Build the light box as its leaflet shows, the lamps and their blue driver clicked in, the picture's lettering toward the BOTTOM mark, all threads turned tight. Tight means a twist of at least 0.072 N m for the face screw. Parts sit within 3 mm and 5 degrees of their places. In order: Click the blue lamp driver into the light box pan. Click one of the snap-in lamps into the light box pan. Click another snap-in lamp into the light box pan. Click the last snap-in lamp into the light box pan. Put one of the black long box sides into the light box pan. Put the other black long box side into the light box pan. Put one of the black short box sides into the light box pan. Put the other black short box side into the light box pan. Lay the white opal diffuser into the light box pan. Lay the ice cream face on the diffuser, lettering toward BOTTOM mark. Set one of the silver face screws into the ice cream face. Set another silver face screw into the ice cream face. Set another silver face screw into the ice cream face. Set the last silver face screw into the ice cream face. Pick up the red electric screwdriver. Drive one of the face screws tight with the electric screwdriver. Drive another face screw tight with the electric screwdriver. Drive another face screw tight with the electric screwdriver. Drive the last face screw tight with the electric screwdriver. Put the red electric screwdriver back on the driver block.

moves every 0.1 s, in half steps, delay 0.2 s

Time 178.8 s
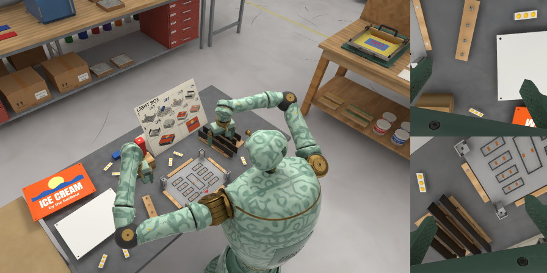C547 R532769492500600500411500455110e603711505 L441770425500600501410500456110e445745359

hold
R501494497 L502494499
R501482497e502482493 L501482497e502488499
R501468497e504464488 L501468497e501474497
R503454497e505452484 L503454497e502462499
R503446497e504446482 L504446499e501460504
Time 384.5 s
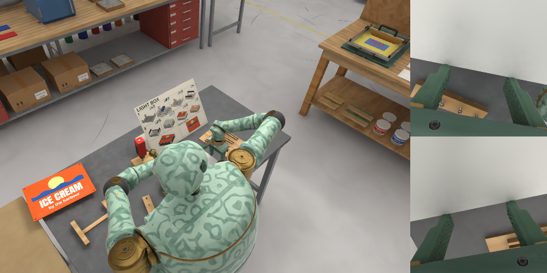C547 R532811499503600495428506570067e586716477 L476806444500599490572493430066e430733397

R484496491500504500500 L506512517512502492500
R483498487499506503500 L500502519509504495500
R483502489500504506500 L504500518510502499500
R483506489501502510500 L509504514513500502500
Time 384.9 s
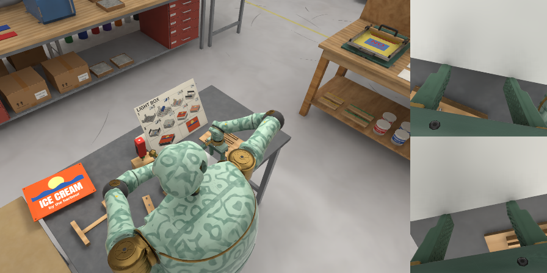C547 R532811499506600497429506570067e585716478 L475809444503600493571493430066e429735395

R483504487501502510500 L508502512513500502500
R482500483 L507500508
R484500484 L511500509
R487502487 L516502509
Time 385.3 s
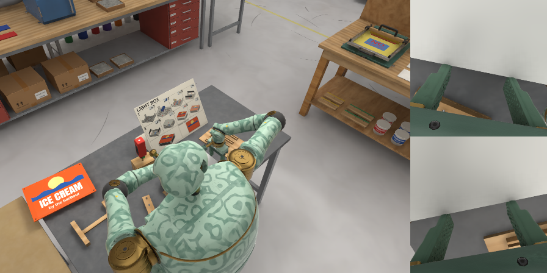C547 R532812499503600501429501571067e586717477 L475811444499600497571498429066e428736395

R490500489
hold
hold
L514494510
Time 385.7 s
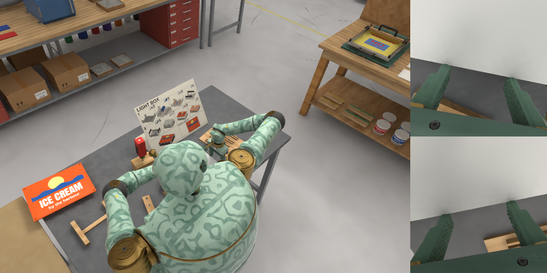C547 R532813499503600501429501571067e586717477 L475812444499600497571498429066e428736395

hold
R493496492 L508492504
R497494499 L504490499
R501490502 L499490496
R503488503 L496490495e485504492
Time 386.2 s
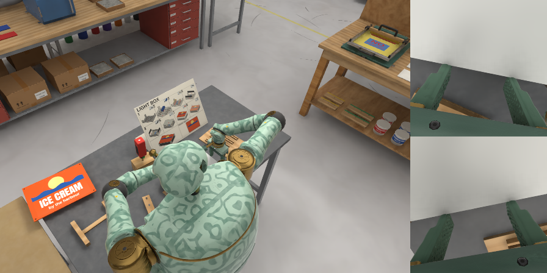C547 R532813499502600500429501571067e586717477 L475811444500600498571499429066e428736395

R505492503 L496492495
hold
hold
L500500500
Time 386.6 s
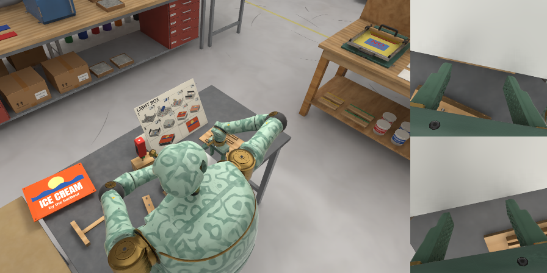C547 R532811499501600499430501571066e588717476 L474809443501600499571499429066e425736394

R499494498 L500492500
R499468498 L500454500
R500442500 L500412500
R502454499 L499390498
R501482497 L499388498
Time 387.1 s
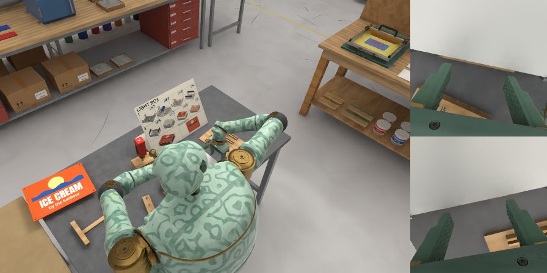C547 R532809499501600499430501571066e589716475 L475806443501600500571499429066e424734394

L498390501
L498388501
L500386500e496436499
L500388500
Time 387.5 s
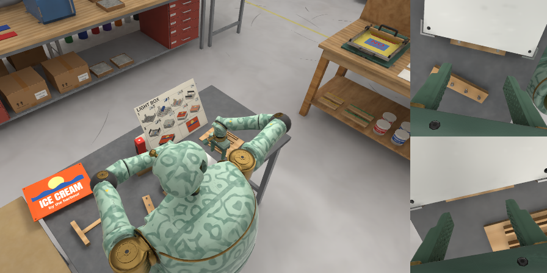C547 R532803499501600499430501571066e591716473 L474780443501600500570499429066e420715395

L500388500
L500396500498498501500
L499436498
L499476498
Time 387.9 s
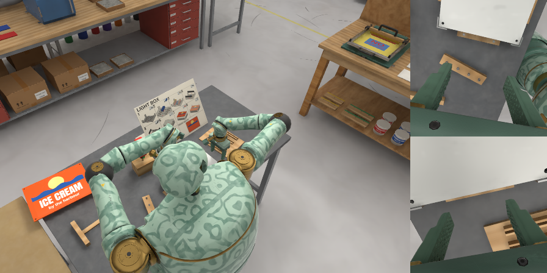C547 R532803499501600499430501571066e591716473 L474758443501600500570499429066e420705395

hold
L500500500
hold
B500499500
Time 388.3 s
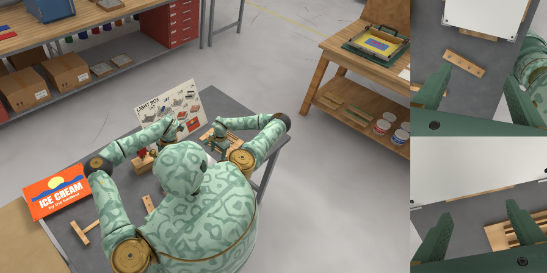C547 R532803499501600499430501571066e591716473 L474750443501600499571499429066e421699394

B499497500
B498495500
B497493500
B497490500
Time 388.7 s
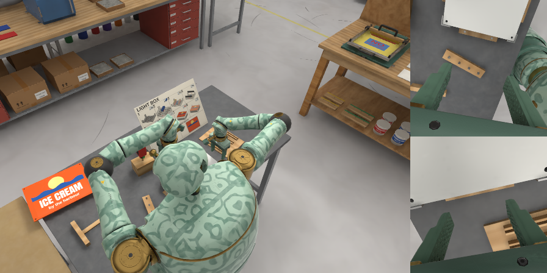C547 R533803500501600499430501571066e592716474 L475750444501600499571499429066e422699395

B496488500
B495486500
B495483500
B494481500
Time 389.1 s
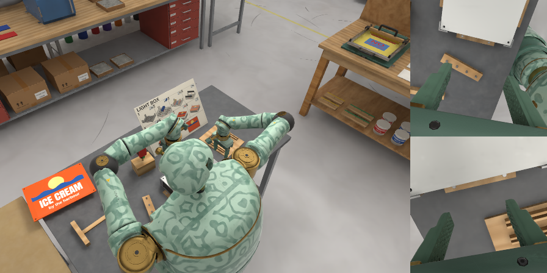C547 R538803502501600499430501571066e597716476 L480750446501600499571499429066e427699397

B493479500
B492478500
B492475500
B491473500
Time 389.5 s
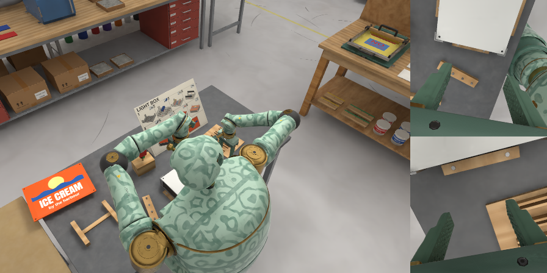C547 R545803506501600499430501571066e602716479 L487750450501600499571499429066e433699400

B491472500
B490470500
B490468500
B489467500
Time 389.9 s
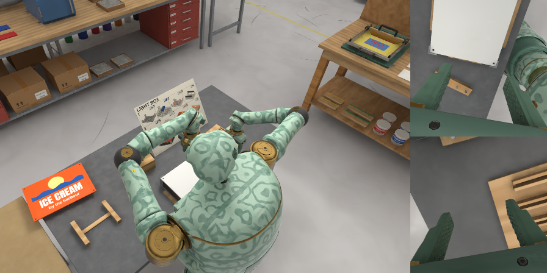C547 R557803512501600499430501571066e616716486 L499750456501600499571499429066e446699407

B488465500
B488464500
B488463500
B487462500
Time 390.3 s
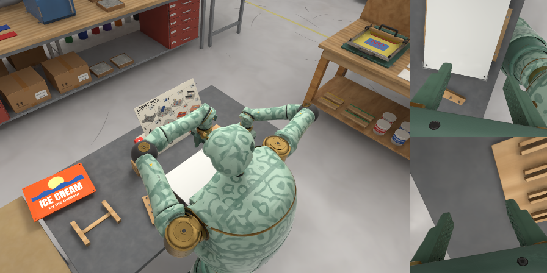C547 R569803518501600499430501571066e626716491 L511750462501600499571499429066e456699413

B487461500
B487459500
B486458500
B486458500
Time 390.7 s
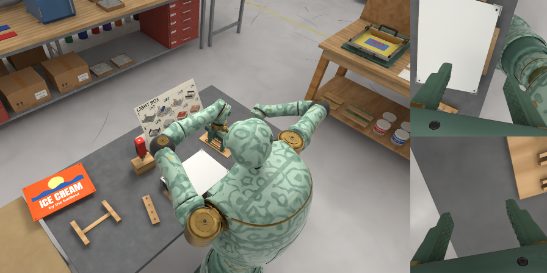C547 R585803526501600499430501571066e641716499 L527750470501600499571499429066e471699420

B486457500
B486457500
B485456500
B485456500
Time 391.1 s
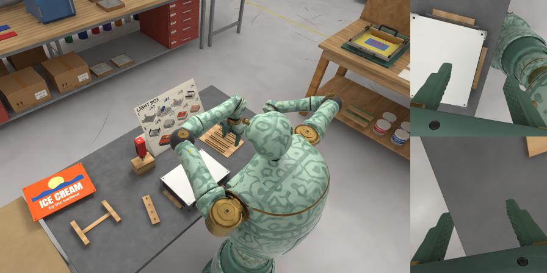C547 R602803535501600499430501571066e658716508 L544750479501600499571499429066e488699429

B485455500
B486456500
B485455500
B485456500
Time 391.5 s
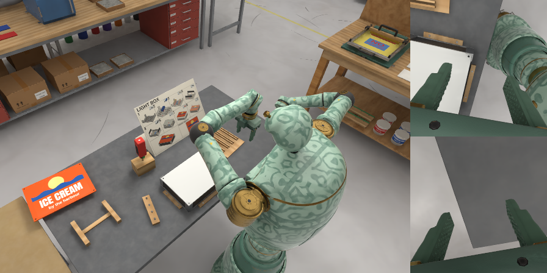C547 R621803545501600499430501571066e680716519 L563750489501600499571499429066e510699440

B486457500
B486457500
B486457500
B486457500
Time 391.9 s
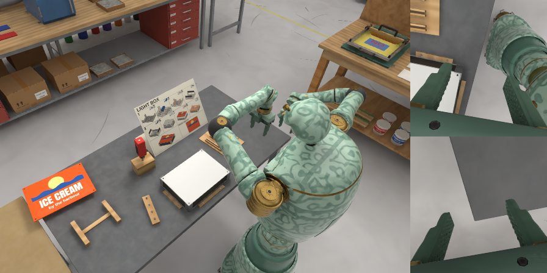C547 R637803553501600499430501571066e693716526 L579750497501600499571499429066e523699447

B486458500
B486459500
B487461500
B487462500
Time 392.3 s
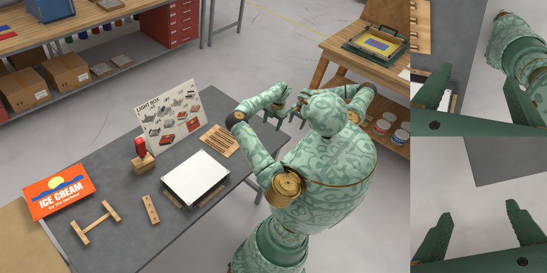C547 R654803562501600499430501571066e710716535 L596750506501600499571499429066e540699456

B487463500
B488463500
B489465500
B489467500
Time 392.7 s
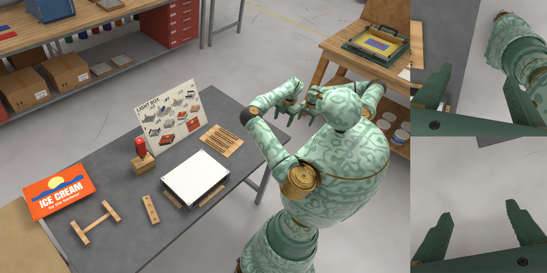C547 R669803569501600499430501571066e725716543 L611750513501600499571499429066e556699464

B490469500
B490470500
B490472500
B491474500
